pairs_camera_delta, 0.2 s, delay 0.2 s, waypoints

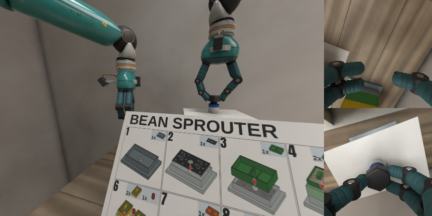R 152 -36 311, 0 98 20, -90 -9 43, 22, tips 0 -20 145, 12 20 146, -12 17 145. L -110 32 363, 0 98 20, -9 -20 98, 33, tips 0 26 129, 12 -24 131, -12 -24 131. Base. Camera 314, 0 -98 -20

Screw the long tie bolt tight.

R: position x=-2 y=+0 z=-3 rotation rx=-0.1 ry=+0.5 rz=+0.1 grip=+7 thumb thumb_x=+0 thumb_y=-4 thumb_z=+0 index index_x=+0 index_y=+4 index_z=+0 middle middle_x=+0 middle_y=+4 middle_z=+0 | L: position x=+0 y=-1 z=-1 grip=+1 thumb thumb_x=+0 thumb_y=+0 thumb_z=+0 index index_x=+0 index_y=+0 index_z=+0 middle middle_x=+0 middle_y=+0 middle_z=+0 | base forward=+0 left=+0 turn_left=+0.0
